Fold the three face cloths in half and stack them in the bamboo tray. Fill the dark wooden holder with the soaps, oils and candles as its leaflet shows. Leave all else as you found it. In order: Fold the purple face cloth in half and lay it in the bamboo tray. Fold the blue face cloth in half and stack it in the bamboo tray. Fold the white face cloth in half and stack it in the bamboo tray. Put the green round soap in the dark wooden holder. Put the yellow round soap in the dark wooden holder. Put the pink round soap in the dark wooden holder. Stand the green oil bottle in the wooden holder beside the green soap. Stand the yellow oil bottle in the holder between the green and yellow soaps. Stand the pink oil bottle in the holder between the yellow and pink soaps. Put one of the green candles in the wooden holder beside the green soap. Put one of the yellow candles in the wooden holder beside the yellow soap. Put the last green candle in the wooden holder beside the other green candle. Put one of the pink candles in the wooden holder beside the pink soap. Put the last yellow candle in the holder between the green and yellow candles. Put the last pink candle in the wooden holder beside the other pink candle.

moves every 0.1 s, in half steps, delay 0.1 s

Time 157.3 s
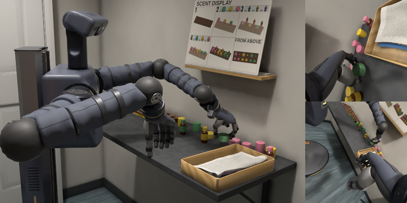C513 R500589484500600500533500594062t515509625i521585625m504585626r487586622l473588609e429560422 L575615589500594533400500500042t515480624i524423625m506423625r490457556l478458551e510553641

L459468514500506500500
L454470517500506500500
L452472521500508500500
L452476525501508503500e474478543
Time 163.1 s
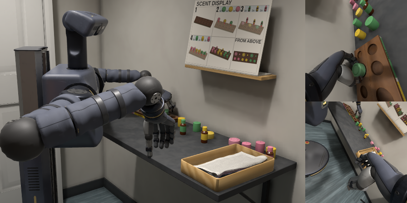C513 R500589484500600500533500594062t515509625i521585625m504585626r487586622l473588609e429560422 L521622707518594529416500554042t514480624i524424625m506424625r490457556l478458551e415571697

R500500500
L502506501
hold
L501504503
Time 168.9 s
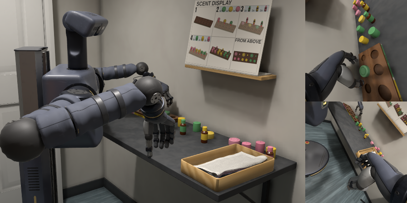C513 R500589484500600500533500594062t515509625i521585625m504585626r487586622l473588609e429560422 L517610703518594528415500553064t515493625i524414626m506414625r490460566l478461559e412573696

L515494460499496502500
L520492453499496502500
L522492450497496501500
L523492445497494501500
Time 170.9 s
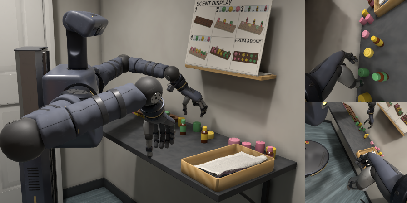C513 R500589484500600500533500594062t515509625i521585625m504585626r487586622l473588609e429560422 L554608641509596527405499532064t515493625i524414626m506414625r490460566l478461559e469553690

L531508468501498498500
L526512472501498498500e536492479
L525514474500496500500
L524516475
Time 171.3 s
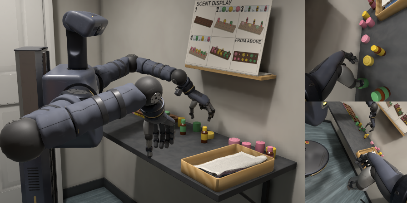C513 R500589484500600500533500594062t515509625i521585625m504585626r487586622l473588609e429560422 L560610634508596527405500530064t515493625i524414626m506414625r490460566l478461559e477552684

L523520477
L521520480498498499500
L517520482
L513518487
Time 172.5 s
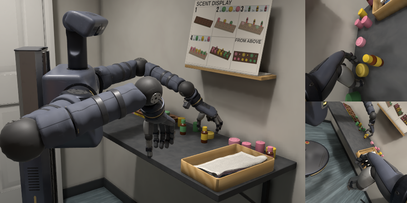C513 R500589484500600500533500594062t515509625i521585625m504585626r487586622l473588609e429560422 L567622628508596526404500528064t515493625i524414626m506414625r490460566l478461559e486557679

L502516501
L502512501e505500496
L501510503
L499506502
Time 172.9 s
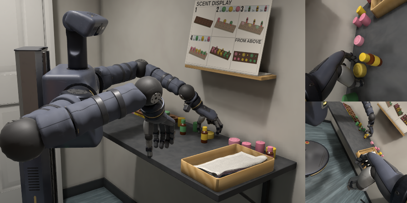C513 R500589484500600500533500594062t515509625i521585625m504585626r487586622l473588609e429560422 L567625628508596526404500528064t515493625i524414626m506414625r490460566l478461559e486558679

L499504502
hold
L500500500t500497500i500503500m500503500
Li500501500m500502500
Li500502500m500503500
Lt500496500i500502500m500502500
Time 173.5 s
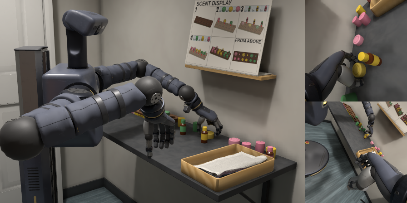C513 R500589484500600500533500594062t515509625i521585625m504585626r487586622l473588609e428560422 L567626628508596526404500528059t515490625i524416626m506416625r490460566l478461559e486558679

Lt501492499i500505499m500505499r500500497l500500498
Lt500496500i500505500m500505500r499500500l501500500
Lt500499500i500501500m500501500r500500501
Lt500495500i500503500m500503500r500500501
Lt500498500i500503500m500503500r500500501l500500501
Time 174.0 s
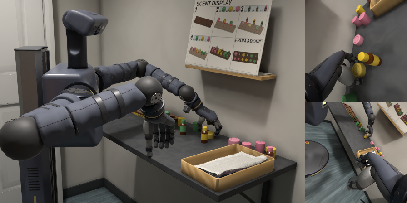C513 R500589484500600500533500594062t515509625i521585625m504585626r487586622l473588609e428560422 L567626628508596526404500528050t515485624i524420625m506420625r490460566l479461559e486558679

Li500502500m500502500
Lt500494499i500504499m500504499r500500498l500500499
Lt501488498i499506499m500506499r500500497l500500497
Lt501487498i499507499l501500497
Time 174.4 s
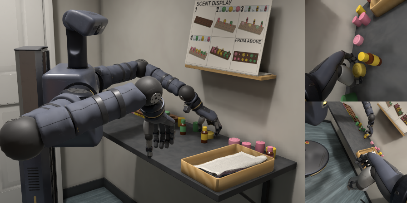C513 R500589484500600500533500594062t515509625i521585625m504585626r487586622l473588609e428560422 L567626628508596526404500528043t515481624i524423625m506424625r490460565l479461558e486558679

Lt501487498i499508500m500507499r500500497l501499497
Lr500500497
Lt500487498l500500498
Lr500500497l500500498
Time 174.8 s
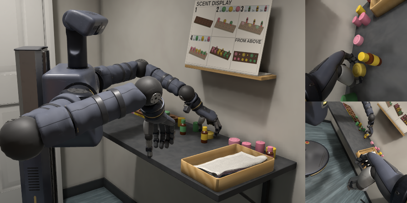C513 R500589484500600500533500594062t515509625i521585625m504585626r487586622l473588609e428560422 L567626628508596526404500528042t515481624i524424626m506425625r490460561l479460555e486558679

hold
Lt501486498r500499497l500499498
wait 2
L500494500m500507498r500499498l500499498
L498488499
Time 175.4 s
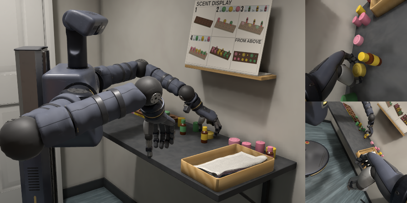C513 R500589484500600500533500594062t515509625i521585625m504585626r487586622l473588609e428560422 L567626628508596526404500528042t515481624i524424626m506424625r490459558l479459553e486558679

L498482499
L498478499r499499499
L498474499
L497472498
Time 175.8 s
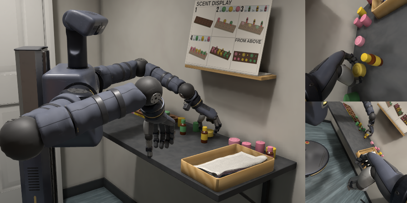C513 R500589484500600500533500594062t515509625i521585625m504585626r487586622l473588609e428560422 L567622628508596526404500528042t515481624i524424626m506425625r490458556l478458551e485556679

L498472496
L497470498
L492466504
L485460512
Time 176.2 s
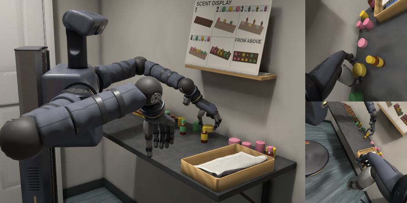C513 R500589484500600500533500594062t515509625i521585625m504585626r487586622l473588609e428560422 L566616627508596526404500528042t515481624i524424626m506425625r490458556l478458551e484554680

L477456520500502500500e468478519
L469454525500504500500
L464462531502504501500
L464474536
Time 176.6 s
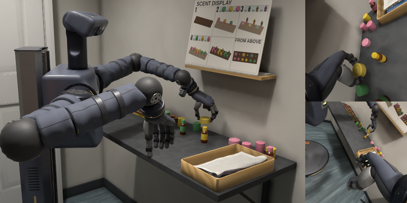C513 R500589484500600500533500594062t515509625i521585625m504585626r487586622l473588609e429561422 L562608631509596526405500530042t515481624i524424626m506425625r490458556l478458551e478551684

L463488540500504500500
L462498542500506500500
L459500547499506502500
L455500552499506502500
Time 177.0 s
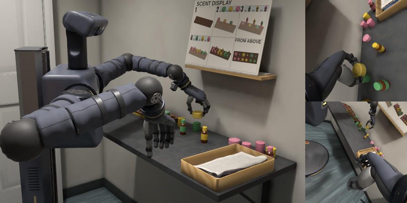C513 R500589484500600500533500594062t515509625i521585625m504585626r487586622l473588609e429560422 L554604640509596526406500533042t515481624i524424626m506425625r490458556l478458551e467552690

L452500557500506500500
L451500558500506500500
L450500560500506500500
L448502562500508500500
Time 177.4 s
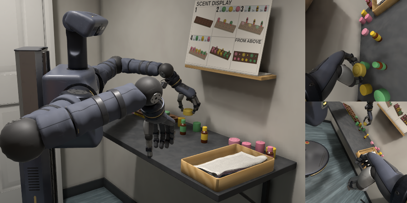C513 R500589484500600500533500594062t515509625i521585625m504585626r487586622l473588609e429560422 L543604654511596525407500538042t515481624i524424626m506425625r490458556l478458551e447559697

L448502562500508500500
L450500560499506502500
L454500558501504503500
L456502557502504501500
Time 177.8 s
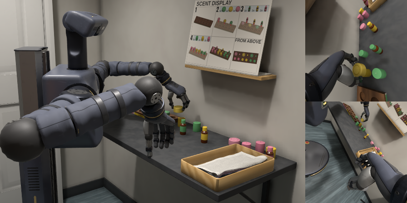C513 R500589484500600500533500594062t515509625i521585625m504585626r487586622l473588609e429560422 L533605666512596525409501542042t515481624i524424626m506425625r490458556l478458551e434563699

L457504556500504500500
L460504555500504500500
L461504558500504500500e453524490
L460504562499504502500e456528490
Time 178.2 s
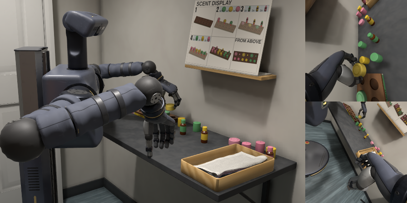C513 R500589484500600500533500594062t515509625i521585625m504585626r487586622l473588609e429560422 L523605680513596525411500546042t515481624i524424626m506425625r490458556l478458551e418569698

L461504565499504502500
L462506566502504501500
L463508569502504501500
L463508569
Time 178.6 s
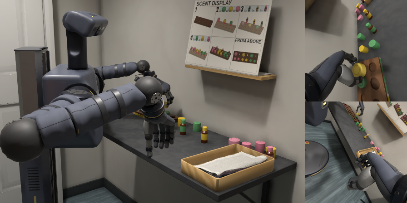C513 R500589484500600500533500594062t515509625i521585625m504585626r487586622l473588609e429560422 L515607694513596524412500548042t515481624i524424626m506425625r490458556l478458551e410573696

L466508569500502500500e480516491
L467508567500504500500e486516493
L470508566e489510495
L472510563502502501500e497506498
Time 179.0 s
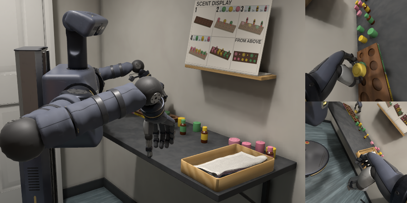C513 R500589484500600500533500594062t515509625i521585625m504585626r487586622l473588609e429560422 L507609710514596524414500551042t515481624i524424626m506425625r490458556l478458551e406576694

L475510558502502501500
L476510556500502500500
L480512551500502500500
L484510545
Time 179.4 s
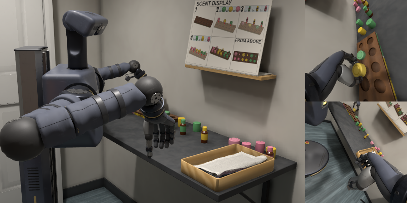C513 R500589484500600500533500594062t515509625i521585625m504585626r487586622l473588609e429560422 L502611723514596523415500552042t515481624i524424626m506425625r490458556l478458551e406577694

L489510538502502501500
L492510533
L496510524
L499510516500500500500
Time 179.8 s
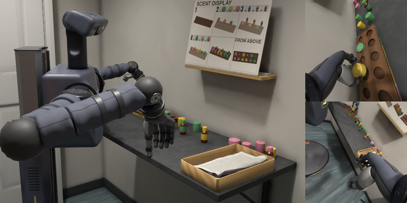C513 R500589484500600500533500594062t515509625i521585625m504585626r487586622l473588609e429560422 L500613730514596524415500553042t515481624i524424626m506425625r490458556l478458551e408576694

L502512511
L506512506
L507512504
L505512503
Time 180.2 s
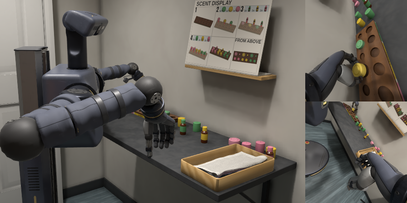C513 R500589484500600500533500594062t515509625i521585625m504585626r487586622l473588609e429560422 L501616733514596524415500553042t515481624i524424626m506425625r490458556l478458551e409575695

L503512502
L503510502
hold
hold
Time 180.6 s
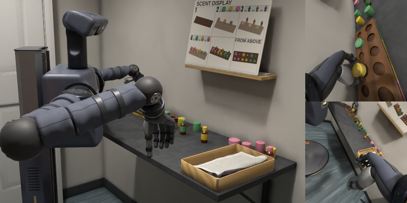C513 R500589484500600500533500594062t515509625i521585625m504585626r487586622l473588609e429560422 L502618734514596524415500553042t515481624i524424626m506425625r490458556l478458551e410575695

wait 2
L500502500
L501504498
L501504498
L501506498
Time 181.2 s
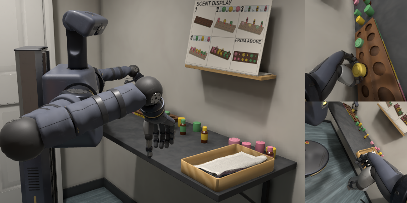C513 R500589484500600500533500594062t515509625i521585625m504585626r487586622l473588609e429560422 L502619733514596524415500553042t515481624i524424626m506425625r490458556l478458551e410575695

hold
L500504500
L500504500
L500506500
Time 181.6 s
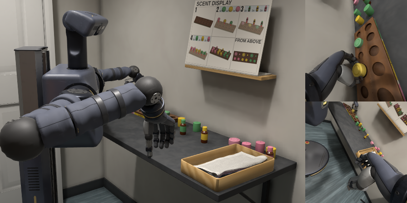C513 R500589484500600500533500594062t515509625i521585625m504585626r487586622l473588609e429560422 L502620733514596524415500553042t515481624i524424626m506425625r490458556l478458551e410575695

L500504500
L500504500t502486498m500506499r500499500
L498504499
L498504499
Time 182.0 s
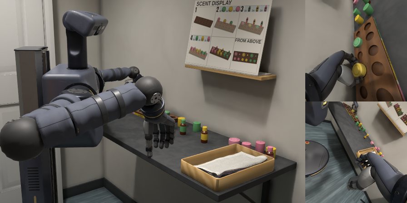C513 R500589484500600500533500594062t515509625i521585625m504585626r487586622l473588609e429560422 L502621733514596524415500553042t515481624i524424626m506425625r490457556l478458551e410575695

L500504500
hold
L500502500
hold
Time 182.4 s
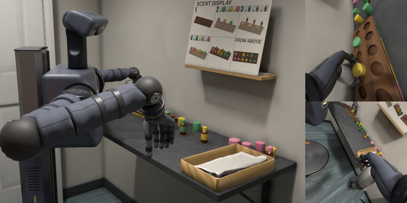C513 R500589484500600500533500594062t515509625i521585625m504585626r487586622l473588609e429560422 L502622733514596524415500553042t516481625i524424626m506425625r490457556l478458551e410575695

hold
hold
Lt500493499i500504499m500503499
Lt500499500i500501500m500501500
Lt500501500i500498500m500498500
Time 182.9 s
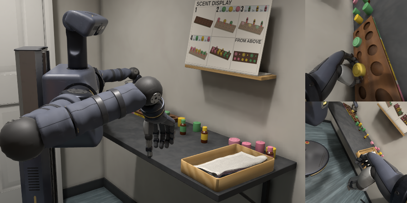C513 R500589484500600500533500594062t515509625i521585625m504585626r487586622l473588609e429560422 L502622733514596524415500553043t516482625i524424626m506424625r490457556l478458551e410575695

Lt500501500
hold
Lt500502500i500498500m500498500
hold
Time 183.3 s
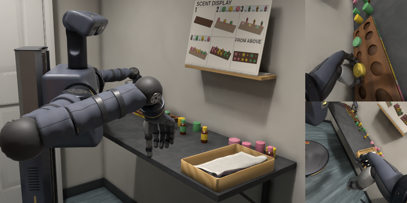C513 R500589484500600500533500594062t515509625i521585625m504585626r487586622l473588609e429560422 L502622733514596524415500553047t516483625i524421626m506422626r490457556l478458551e410575695

Lt500503500m500499500r500500501l500500501
Lt500503500i500498500m500498500r500502503l500501504
Lr500501503l500501503
Lr500502506l501502505
Ll500500503
Lt500503500i500498500m500498500r500500504l500500503
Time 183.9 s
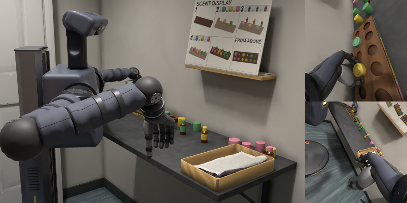C513 R500589484500600500533500594062t515509625i521585625m504585626r487586622l473588609e429560422 L502622733514596524415500553052t515487625i524419626m506419626r490459561l478460556e410575695

Lr500500502l500500502
Lr500500502
hold
Lr500500502l501500501
hold
L500496500m500499500
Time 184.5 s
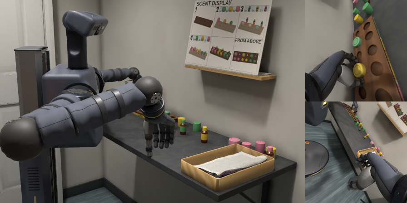C513 R500589484500600500533500594062t515509625i521585625m504585626r487586622l473588609e429560422 L502622733514596524415500553057t515489625i524417626m506418625r490459566l478460559e410575695

L500490500l500501501
L500486500
L498482499e498506499
L498478499i500499500e498506499
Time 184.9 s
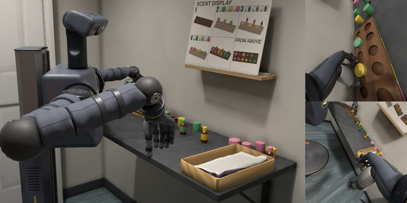C513 R500589484500600500533500594062t515509625i521585625m504585626r487586622l473588609e429560422 L502619733514596524415500553057t515489625i524417626m506417625r490459566l478461560e410575695

L498478499e498502499
L498478496t500501500i500498500m500499500
L494478494
L490478493t500502500m500498500
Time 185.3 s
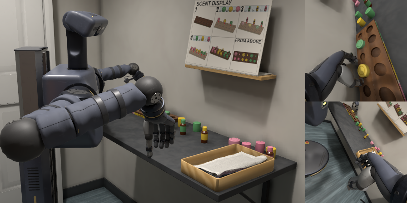C513 R500589484500600500533500594062t515509625i521585625m504585626r487586622l473588609e429560422 L501615733515596524415500553059t515490625i524416626m506416625r490459566l478461560e409576695

L487478491
L487480491t500502500i500498500m500498500
L488484492
L493490493
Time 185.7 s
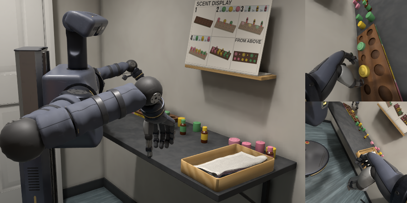C513 R500589484500600500533500594062t515509625i521585625m504585626r487586622l473588609e429560422 L498610731515596524415500553063t515492625i524414626m506414625r490459566l478461560e407576694

hold
hold
hold
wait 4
L509498487
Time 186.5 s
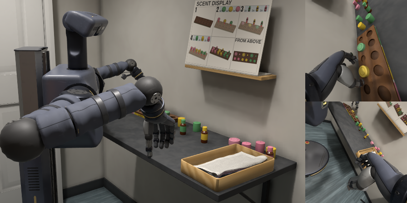C513 R500589484500600500533500594062t515509625i521585625m504585626r487586622l473588609e429560422 L498610730514596524415500553063t515492625i524414626m506414625r490459566l478461560e407576694

L516496472
L520496463
L521494459
L524494454
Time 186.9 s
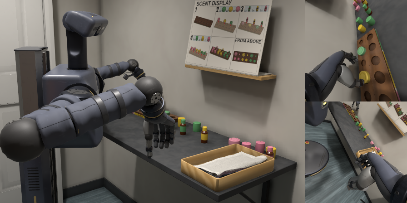C513 R500589484500600500533500594062t515509625i521585625m504585626r487586622l473588609e429560422 L502609723514596524415499553063t515492625i524414626m506414625r490459566l478461560e406576694

L525494449501498498500e498502499
L528496444e504506501
L530494441t500501500
L534494436
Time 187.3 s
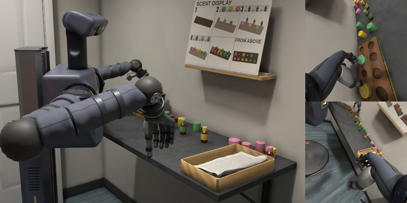C513 R500589484500600500533500594062t515509625i521585625m504585626r487586622l473588609e429560422 L508608711515596525415500552063t515492625i524414626m506414625r490459566l478461560e407576694

L535494434500498500500
L538494434
L538494434
L539494432
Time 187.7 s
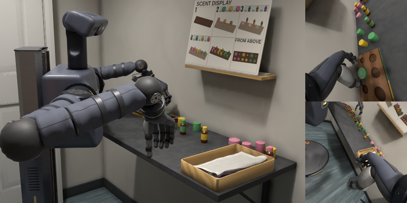C513 R500589484500600500533500594062t515509625i521585625m504585626r487586622l473588609e429560422 L514607698514596525414499551064t515493625i524414626m506414625r490459566l478461560e410574696

L539494432499498497500
L540496433
L541496436
L542498439500500500500
